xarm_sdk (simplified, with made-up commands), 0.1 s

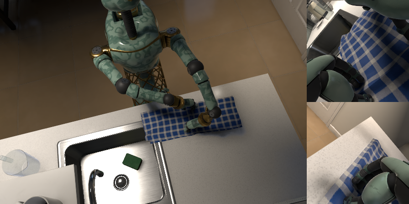R 366 185 923, 0 -1 -100, 4 100 -1, 25, tips 12 21 104, 18 58 105, 3 58 105. L 480 176 923, 0 1 -100, -3 100 1, 23, tips 13 -21 105, 17 -58 105, 3 -57 105. Camera 874 36 2182, -42 -1 -91, 21 97 -11
right.set_servo_cartesian([366.5, 184.7, 922.8, -179.4, 0.3, 177.9])
right.set_gripper_position(259)
right.move_thumb(12.4, 21.0, 104.3)
right.move_index(17.6, 58.4, 104.9)
right.move_middle(3.5, 57.9, 104.7)
left.set_servo_cartesian([480.0, 175.6, 923.2, 179.5, 0.2, -178.2])
left.set_gripper_position(247)
left.move_thumb(12.5, -21.5, 104.5)
left.move_index(17.2, -57.6, 105.3)
left.move_middle(3.5, -57.3, 105.1)

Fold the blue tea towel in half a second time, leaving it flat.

right.set_servo_cartesian([366.7, 184.2, 919.4, -178.9, 0.2, 178.0])
right.set_gripper_position(182)
right.move_thumb(12.4, 25.0, 104.4)
right.move_index(17.6, 55.3, 104.9)
right.move_middle(3.5, 53.8, 104.7)
left.set_servo_cartesian([479.8, 177.6, 918.8, 179.0, 0.0, -178.3])
left.set_gripper_position(155)
left.move_thumb(12.5, -24.9, 104.5)
left.move_index(17.7, -52.7, 105.5)
left.move_middle(3.4, -52.2, 105.2)
